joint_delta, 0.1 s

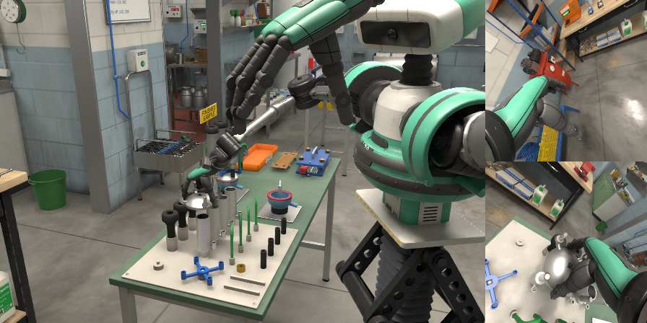R joints 78 73 -101 107 -141 61 -94, 480 -384 193, -1 -1 -100, 84 -54 0, 92, tips 15 -8 124, 24 99 125, 6 99 125, -10 42 56, -22 41 51. L joints 16 114 20 89 112 -87 7, 382 458 669, 0 1 -100, -100 0 0, 96, tips 15 12 123, 21 -106 124, 4 -106 125, -13 -107 122, -28 -104 102. Torso joints 387. Base. Camera 486 902 780, -11 -94 -34, -99 11 -1

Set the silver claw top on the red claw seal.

R489603503574493522533486t502548500i498474501m500477499r500500500l500500500 L501499500501499500500500 B500500500
